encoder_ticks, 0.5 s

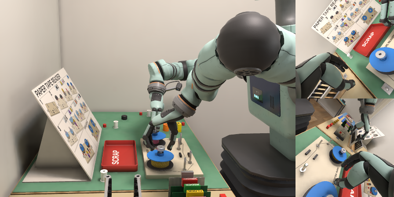R joints 53 66 -43 126 106 -71 8, 410 -129 103, 0 1 -100, 24 97 1, 33, tips 13 17 104, 18 63 106, 3 62 105. L joints 109 57 -99 136 75 -85 129, 425 83 124, 0 0 -100, -99 16 0, 33, tips 13 -17 104, 18 -62 105, 4 -63 105. Torso joints 204. Base. Camera 530 802 438, -9 -97 -25, -100 8 3
2656,2799,1563,3477,3249,1235,2138,33,13,17,104,18,63,106,3,62,105,3285,2699,923,3596,2900,1085,3517,33,13,-17,104,18,-62,105,4,-63,105,204,0,0,2048

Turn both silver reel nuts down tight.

2583,2846,1601,3387,3441,1179,1803,34,13,17,104,18,63,105,3,62,105,3266,2472,937,3484,2885,1047,3587,33,13,-16,104,18,-63,106,4,-62,105,204,0,0,2048
